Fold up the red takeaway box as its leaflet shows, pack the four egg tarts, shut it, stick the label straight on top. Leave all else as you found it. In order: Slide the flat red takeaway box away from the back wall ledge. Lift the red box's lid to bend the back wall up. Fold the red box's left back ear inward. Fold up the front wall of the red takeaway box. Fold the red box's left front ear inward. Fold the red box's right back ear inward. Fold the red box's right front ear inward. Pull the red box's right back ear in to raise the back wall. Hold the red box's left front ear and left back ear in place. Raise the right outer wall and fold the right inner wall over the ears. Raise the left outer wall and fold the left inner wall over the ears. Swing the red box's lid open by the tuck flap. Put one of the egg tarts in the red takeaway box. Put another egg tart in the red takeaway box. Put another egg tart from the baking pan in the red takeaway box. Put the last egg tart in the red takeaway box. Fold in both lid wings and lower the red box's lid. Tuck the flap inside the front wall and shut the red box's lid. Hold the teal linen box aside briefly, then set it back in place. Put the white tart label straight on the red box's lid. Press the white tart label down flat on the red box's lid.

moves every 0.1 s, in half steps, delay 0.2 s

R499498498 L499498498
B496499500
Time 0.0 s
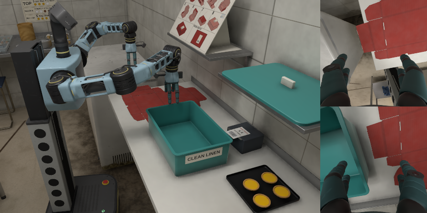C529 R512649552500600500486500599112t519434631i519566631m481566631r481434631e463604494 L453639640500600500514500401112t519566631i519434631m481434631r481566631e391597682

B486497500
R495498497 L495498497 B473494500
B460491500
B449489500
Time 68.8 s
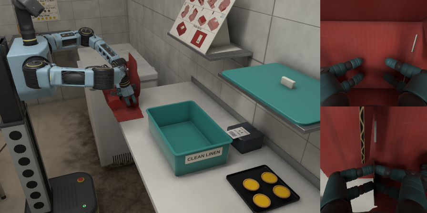C529 R456682586520598508465500594000t519494608i519507608m481508608r481494607e439607509 L438686618500600500466500594040t519528612i519472612m481472612r481528612e382601662

L476400531499500504500t500498500i500503499m500504499r500497499
L458426562498500508500t500497499i500503499m500504499r500497499e450462545
L444458585497500512500t500491495i500511494m500512494r500488494
L438484594497500512500t500499500i500501500m500501500r500499500
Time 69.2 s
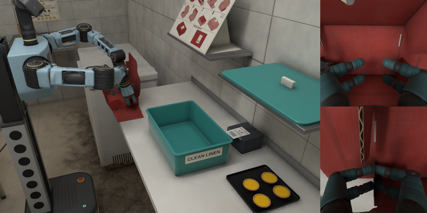C529 R456682586520598508465500594000t519494608i519507608m481508608r481494607e439607509 L436671620500600500466500594031t519523609i519476610m481476610r481524609e377594667

L451518572498500510500
L469548544t500504502m500496502
L485570519i500498501
L495574505
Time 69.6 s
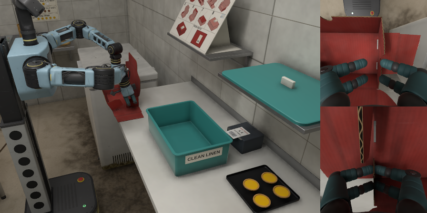C529 R456682587520598508466500594000t519494608i519507608m481507608r481494607e439607509 L428669633495600498465500594025t519521609i519479609m481479609r481521609e368594674

L498556501
L498534500
hold
hold
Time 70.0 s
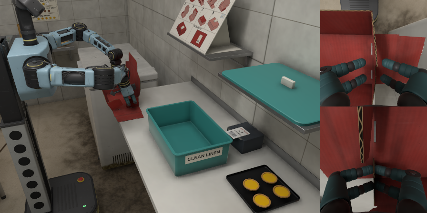C529 R456682586520598508466500594000t519494608i519507608m481507608r481494607e439607509 L427679635493600498466500594028t519522609i519478609m481478609r481522609e369598674

hold
hold
Lt500495500i500505500m500505500r500495500
hold
Rt500505496i500493494m500498500 Lt500495500i500505500m500505500r500495500
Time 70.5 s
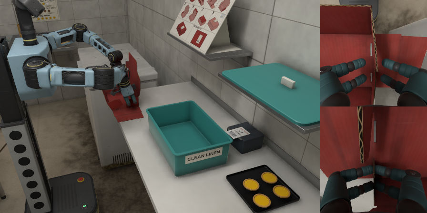C529 R456682586520598508466500594000t519494608i519507608m481507608r481494607e439607509 L426681635494600498466500594027t519522609i519478609m481478609r481522609e369599673

Lt500495500i500505500m500505500r500495500
Lt500495500i500505500m500505500r500495500
Lt500495500i500505500m500505500r500495500
Lt500495500i500505500m500505500r500495500
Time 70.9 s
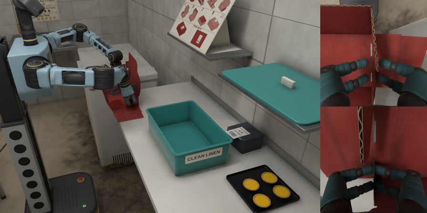C529 R456682586520598508466500594000t519494608i519507608m481507608r481494607e439607509 L426681635494600498466500594014t519515609i519485609m481485609r481516609e369599673

Lt500495500i500505500m500505500r500495500
Lt500495500i500505500m500505500r500495500
Lt500495500i500505500m500505500r500495500
Lt500498500i500503500m500503500
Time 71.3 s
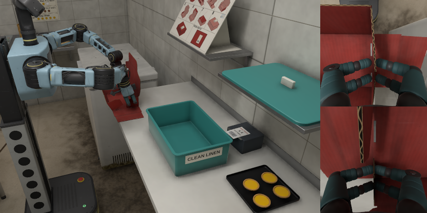C529 R456682586520598508466500594000t519494608i519507608m481508608r481494607e439607509 L426681635494600498466500594002t519509609i519490609m481490609r481510609e369599674

Lt500499498i500503497m500503497r500497497
Lt500497496i500507494m500506494r500494494
Lt500495495i500509492m500508492r500492492
L499498498500500498500i500508494m500507494
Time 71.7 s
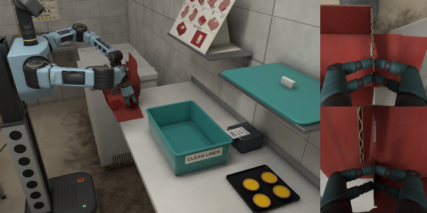C529 R456682586520598508466500594000t519494608i519507608m481508608r481494607e439607509 L426681635494600498466500594000t519507609i519493609m481493608r481507609e369599674

L500500498502500490500r500493495
L500504498507500479500i500507495
L502506499513500466500
L502508499517500455500
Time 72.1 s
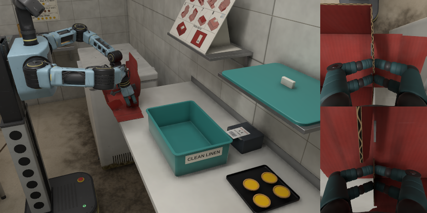C529 R457682586520598508466500594000t519494608i519507607m481508608r481494607e439607509 L427681635498600499465500594000t519506608i519493608m481494608r481507608e368598674

L503510497519500447500
L504512493518502445500e468528521
Re500504502 L504512491518502445500e454580526
L506512491517502447500e440626524
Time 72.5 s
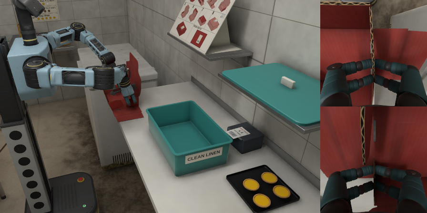C529 R457682587520598508466500594000t519494607i519507607m481508608r481494607e439607509 L428682635523597509465499594000t519506607i519494607m481494607r481507608e364598677

L505508497516500452500e438630516
L505506503514498460500e445610507
L503504505509498473500
L501502502506498485500
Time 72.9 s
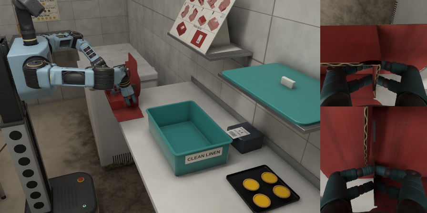C529 R456682587520598508465500594000t519494607i519507607m481508608r481494607e439607509 L430683634546587516466500594000t519506607i519494607m481494607r481506608e355616680

hold
hold
hold
hold
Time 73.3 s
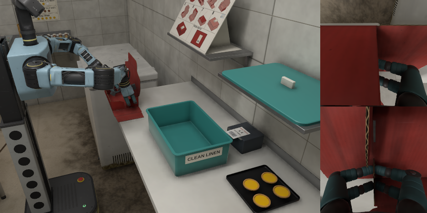C529 R456682586520598508466500594000t519494607i519507607m481508608r481494607e439607509 L430683634551584519466500594000t519506607i519494607m481494607r481507608e353620680

R500502494 L499500496
R499500489 L499500489e501512496
R496500476 L496500476e504524491
R494500466i500494496m500496499 L494500466e508534485
R492500457 L490498456e508540483
